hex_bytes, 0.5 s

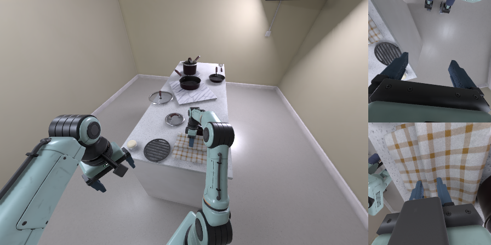R 50 669 496, -5 97 -25, 19 25 95, 33. L -224 414 176, 0 100 0, -67 0 -75, 94. Camera 1623, 0 69 72, 100 0 0

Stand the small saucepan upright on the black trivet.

8008045BE6E78078FF92C800800800800800800000
